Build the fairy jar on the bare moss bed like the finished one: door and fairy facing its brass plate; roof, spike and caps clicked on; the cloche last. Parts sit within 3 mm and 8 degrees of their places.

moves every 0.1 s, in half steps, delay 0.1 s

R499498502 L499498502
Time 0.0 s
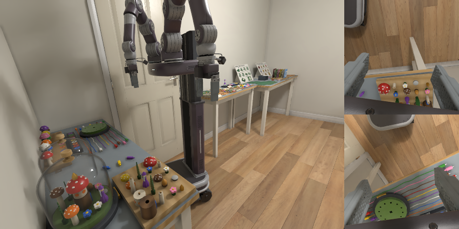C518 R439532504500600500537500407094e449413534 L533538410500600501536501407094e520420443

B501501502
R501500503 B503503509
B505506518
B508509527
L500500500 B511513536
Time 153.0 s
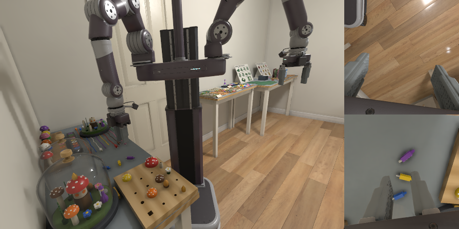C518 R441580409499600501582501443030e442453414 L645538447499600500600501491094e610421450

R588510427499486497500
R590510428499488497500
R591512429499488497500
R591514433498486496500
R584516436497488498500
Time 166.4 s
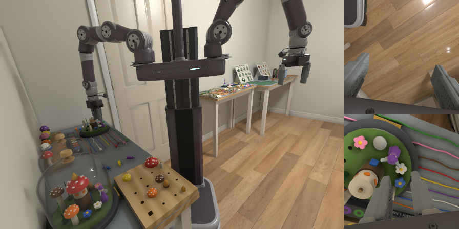C518 R370578495499600500593501464029e390454489 L645538447499600500600501491094e610421450

R525474443499488497500
R537494422499486497500
R547502409500484500500
R552508401500482500500
R557510401500482500500
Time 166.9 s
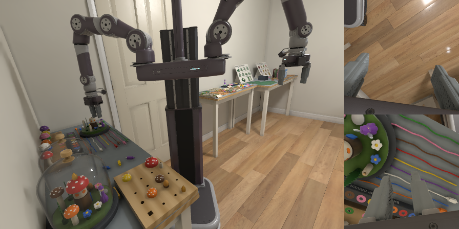C518 R378572479499600500597501475029e390445477 L645538447499600500600501491094e610421450

R560510403501482498500
R561508406498480499497
R563508405498480499500
R567510407498480499496
R569510411498480499500
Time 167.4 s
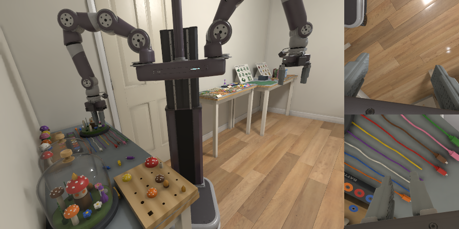C518 R395574454500600501600501492026e390447454 L645538447499600500600501491094e610421450

R573510413498480499500
R574510414498480499500
R575510417498480499500
R579510419498482499500
R581510422498482499500
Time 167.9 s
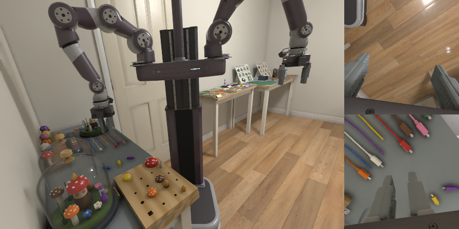C518 R414577431499600501599500510022e402451423 L645538447500600500600501491094e610421450

R583510424497480498500
R584510425497480498500
R587510428498480499500
R588510431498480499500
R590510435498480499500
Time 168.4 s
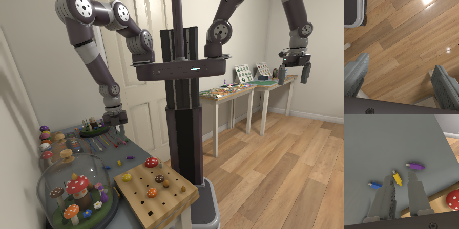C518 R437580411499600501596501527022e429454398 L645538447500600500600501491094e610421450

R591510438499480497500
R592512439498482496500
R593514441498482496500
R592518447498482499500
R584520452498482499500
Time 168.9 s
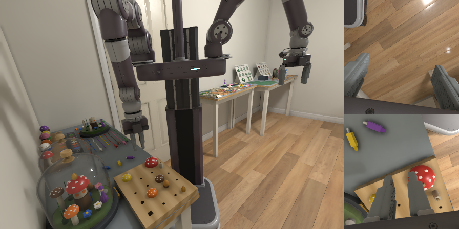C518 R462583395499600500590500544022e461456389 L645538447499600500600501491094e610421450

R573522460499486497500
R559522468499488497500
R542520476499492497500
R530516485498494499500
R515508490
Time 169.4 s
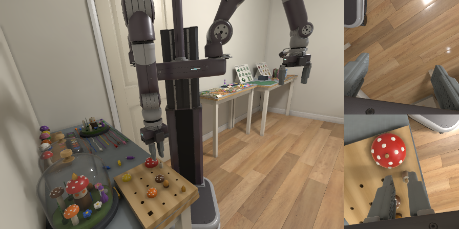C518 R480589386500600500584500554022e478461389 L645538447499600500600501491094e610420450

R504502498
hold
hold
hold
hold
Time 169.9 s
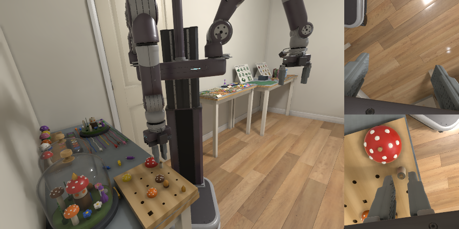C518 R482590385500600500583500555022e480463389 L645538447499600500600501491094e610420450

R496500502
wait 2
R499498502
hold
R499500502
R499510502
R499522502501500498500
